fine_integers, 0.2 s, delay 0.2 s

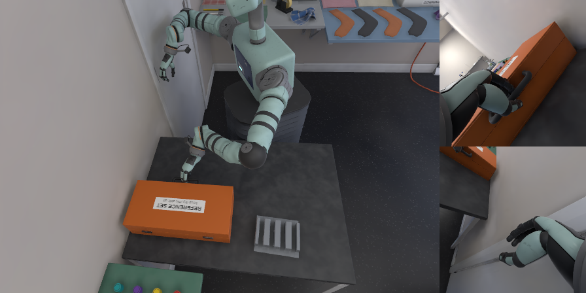R 426 -180 222, 0 0 -100, 88 47 0, 24, tips 13 21 105, 18 57 105, 4 58 105. L 502 326 78, 28 25 -93, -64 -67 -37, 3, tips 14 -34 103, 18 -53 105, 4 -45 105. Base. Camera 475 886 1010, -14 -58 -80, -94 33 -8
42645,-17970,22179,16203,26897,-65,2407,1294,2079,10464,1798,5720,10549,351,5772,10521,50168,32627,7820,-25856,10422,-2332,277,1380,-3355,10324,1778,-5298,10486,422,-4487,10482,0,0,0

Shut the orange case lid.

42582,-18071,22191,16198,26888,-46,2439,1293,2069,10465,1836,5684,10523,359,5827,10505,50096,32468,7957,-25840,10443,-2281,2198,1288,-2406,10406,1782,-5869,10488,322,-5686,10505,9,-5,-2
